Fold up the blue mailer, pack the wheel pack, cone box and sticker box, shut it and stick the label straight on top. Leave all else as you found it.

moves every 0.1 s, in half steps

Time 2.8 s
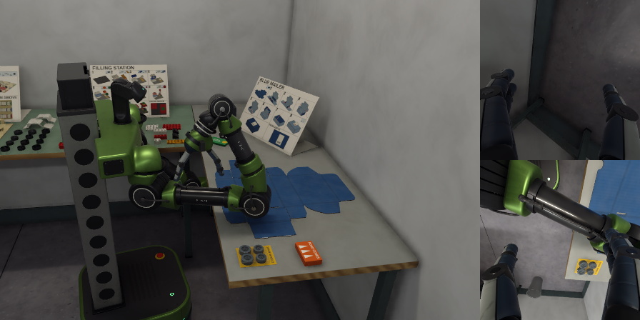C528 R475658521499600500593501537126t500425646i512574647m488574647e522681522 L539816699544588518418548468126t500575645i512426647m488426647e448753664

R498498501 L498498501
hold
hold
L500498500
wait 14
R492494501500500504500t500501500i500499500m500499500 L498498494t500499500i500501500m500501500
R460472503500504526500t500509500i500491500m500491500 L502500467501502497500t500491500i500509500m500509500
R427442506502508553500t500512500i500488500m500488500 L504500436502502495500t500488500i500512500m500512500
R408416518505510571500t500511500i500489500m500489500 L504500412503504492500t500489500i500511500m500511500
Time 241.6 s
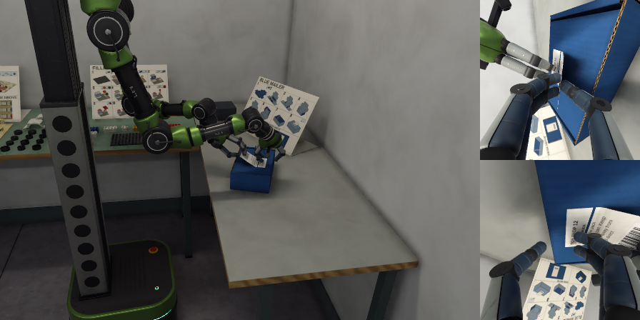C528 R539680596504589545401499511040t500471645i512528647m488528646e435640553 L512676598585550486450586508000t500507645i512494647m488494646e398642645

hold
Lt500497498i500504498m500504498
R496522500 Lt500499500i500501500m500501500
Lt500502500i500498500m500498500
Lt500503500i500497500m500497500
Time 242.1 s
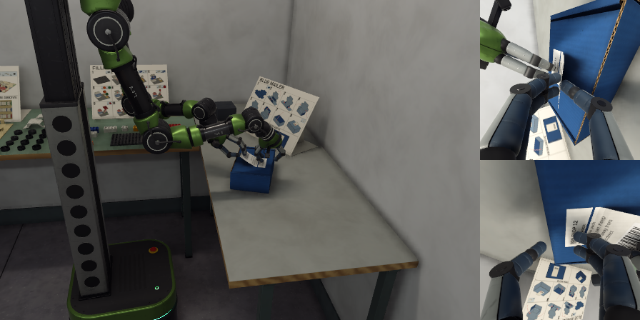C528 R539680596504589545401499511040t500471645i512528647m488528646e436640553 L512676598585550486450586508000t500508646i512493647m488493646e397642645

Lt500504500i500496500m500496500
Lt500508500i500491500m500492500
Lt500509500i500491500
Lt500509499m500494500
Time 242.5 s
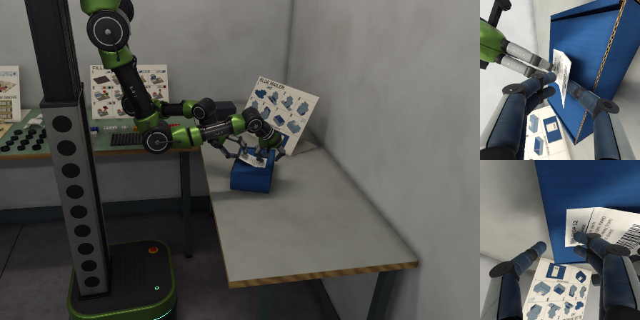C528 R539680596504589545401499511040t500471645i512528647m488528646e435640553 L512676598585550486450586508015t500518646i512485647m488486646e397642645

Ri500501502 Lt500506499
Lm500498501
L498500501
L494500502t500499500
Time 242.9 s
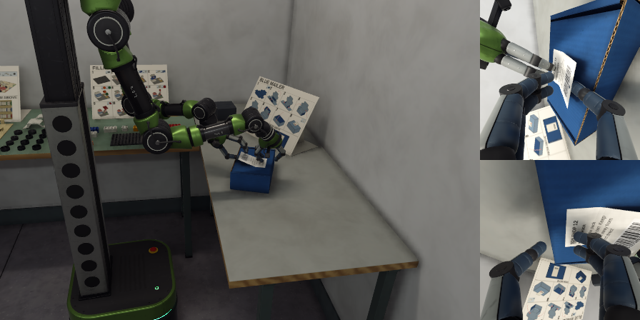C528 R539680596504589545401499511040t500471645i512528647m488528646e435640553 L512676598585550486450586508023t500522645i512483647m488483647e397642645

L492500501t500498500
L492498501t500497500
L490498502t500496500
Ri500500502 L490498502t500496499
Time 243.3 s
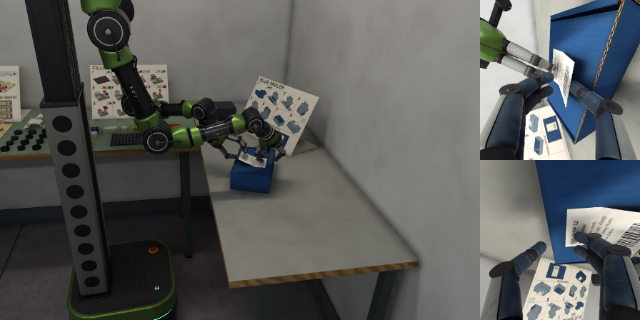C528 R539680596504589545401499511040t500471645i512529647m488528646e435640553 L511676598585550486451587508020t500520646i512483647m488483647e397642645

L488500503
R494520500 L488500503t500497499
L486500502t500497499
L486498502t500496499
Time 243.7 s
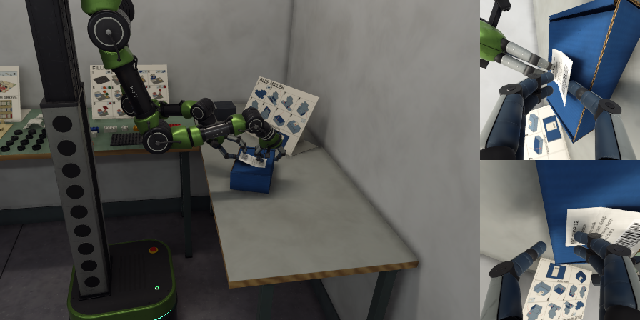C528 R539680596504589545401499511040t500471645i512529647m488528646e435640553 L510676598585550486451587508019t500519646i512483647m488483647e396642646

L486498502t500497498
L486498502t500497498
L475498503
Ri500499501 L462498507t500497498
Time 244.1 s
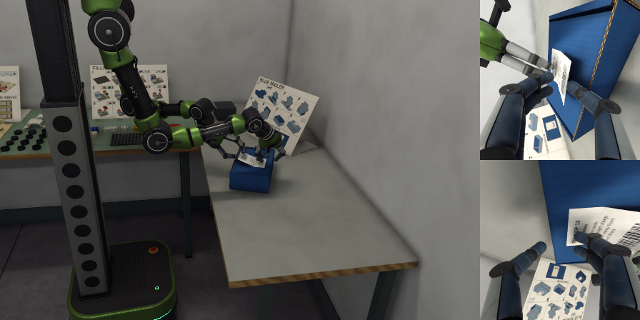C528 R539680595504589545401499511041t500471645i512530647m488528646e435640553 L509676598586550486451587508018t500518646i512483647m488483647e395643646

L448498510
Ri500495501 L440498511
Ri500489500 L448498510
Ri500482500 L464498506t500498499
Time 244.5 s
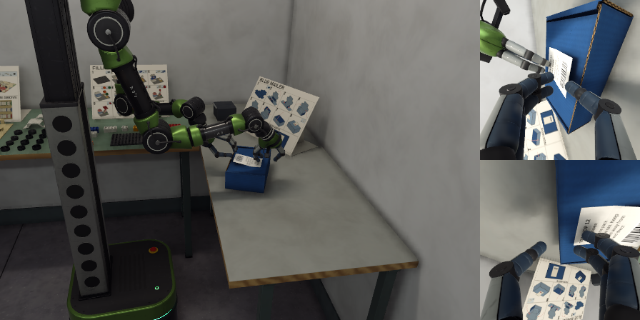C528 R538680596503589545401498511046t500471645i512540647m488528646e435640553 L500675600585550486450587508016t500516644i512483647m488483647e388644649

Ri500481499 L488500503t500501501
Ri500480499 Lt500502501
R504522500i500478498
Ri500476498
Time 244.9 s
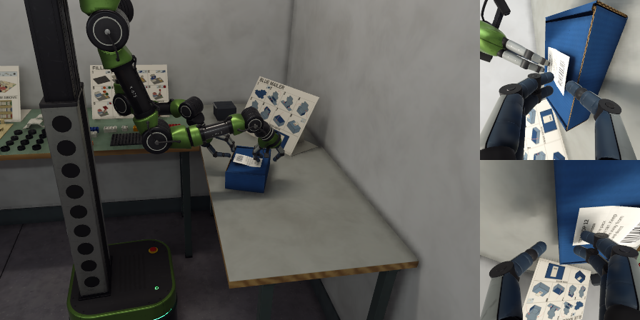C528 R538680596503589545401498511045t500471645i512539647m488528646e435640553 L499675600585550486450586508018t500518645i512483647m488483647e387644650

Ri500474497
Ri500472497
Ri500471496
Ri500471495 L506502498
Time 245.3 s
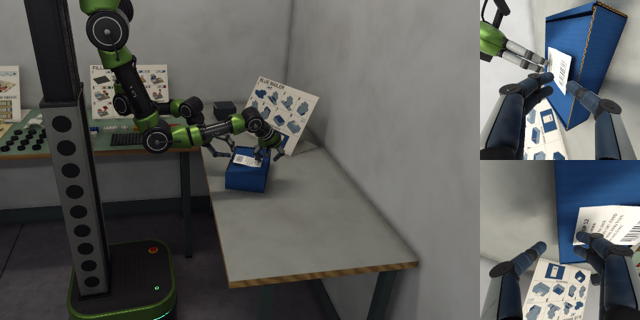C528 R538680596503589545401498511041t500471645i512529647m488528646e436639553 L499675600585550486450586508018t500518645i512483647m488483647e387644650

R502522499i500474495 L507504497
hold
Ri500492500
R497516497i500504503 L500500500
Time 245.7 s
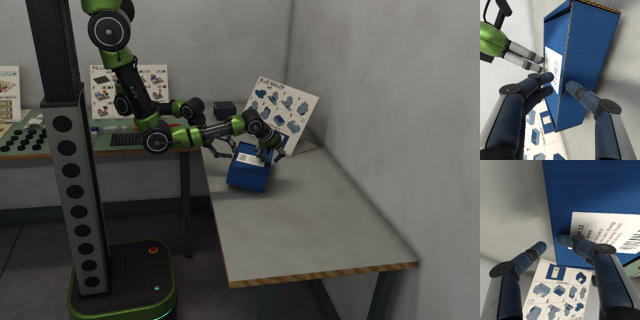C528 R539681596505589545401500511028t500471645i512505640m488528646e435640553 L500676600585550486450586508018t500518645i512483647m488483647e388644650

R497516499i500509505
R496518500i500513506
R496520500i500518508
Ri500523508 L489502504
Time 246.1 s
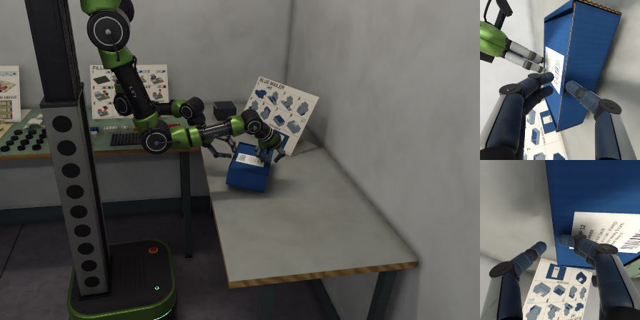C528 R539681596506589545401501511030t500471645i512507640m488528646e435640553 L500676600585550486450586508018t500518645i512483647m488483647e388644650

R495518498i500527508 L471504509
R493518499i500529508 L457516515
R494518500i500527507 L452530519
R492516501i500527507 L459546521
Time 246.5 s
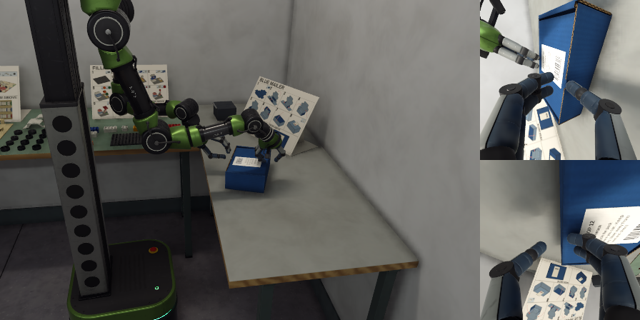C528 R539680596506589545401501511036t500471645i512519643m488528646e435640553 L494678602585550486450586508018t500518645i512483647m488483647e382644653

Ri500528507 L470556521501502497500
R489514500i500529506 L479550517
R487514501i500530506 L489530511
R486514502i500531505 L494512507500502500500
